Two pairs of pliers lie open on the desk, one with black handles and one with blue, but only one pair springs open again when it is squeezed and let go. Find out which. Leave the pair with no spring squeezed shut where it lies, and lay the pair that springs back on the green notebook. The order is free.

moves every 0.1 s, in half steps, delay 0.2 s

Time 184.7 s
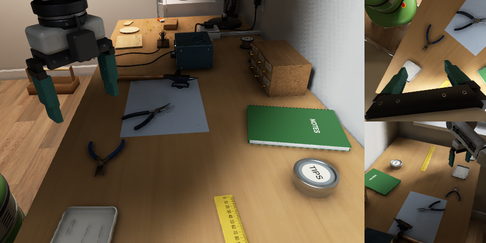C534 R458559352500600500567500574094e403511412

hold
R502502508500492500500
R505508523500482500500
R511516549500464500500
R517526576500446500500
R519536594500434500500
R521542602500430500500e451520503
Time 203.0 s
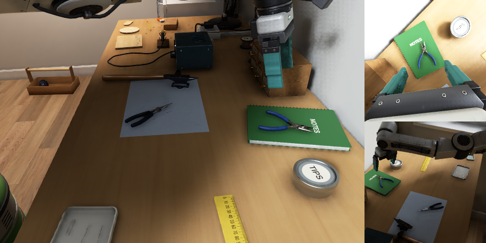C534 R549567388521597488453500412094e456517380

hold
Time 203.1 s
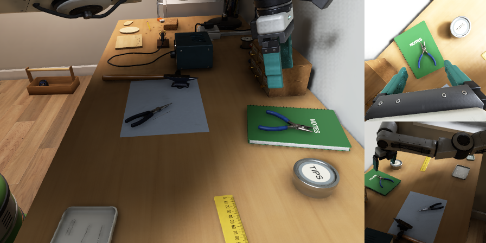C534 R549567388521597488453500412094e456517380

done
